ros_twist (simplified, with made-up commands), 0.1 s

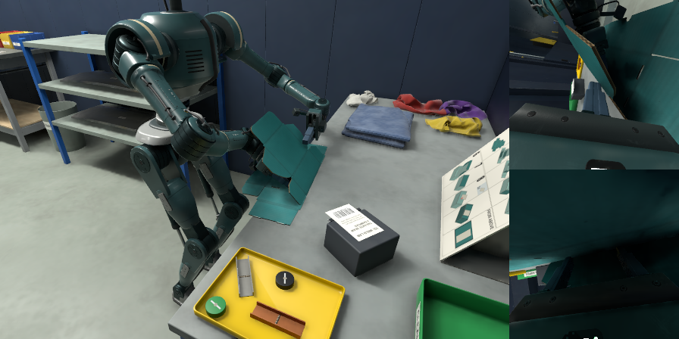R 467 -42 817, 86 3 -51, -3 100 0, 80. L 452 110 886, 3 -96 -28, -1 28 -96, 0. Base. Camera 730 -848 1341, -39 77 -50, 89 45 0

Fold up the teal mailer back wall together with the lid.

right_twist: {linear: {x: 0.000, y: 0.000, z: 0.000}, angular: {x: 0.00, y: 0.00, z: 0.00}}
right_gripper: {position: 0.080}
left_twist: {linear: {x: 0.147, y: 0.013, z: 0.090}, angular: {x: 0.01, y: 0.01, z: 0.08}}
left_gripper: {position: 0.000}
cmd_vel: {linear: {x: 0.000, y: 0.000}, angular: {z: 0.00}}
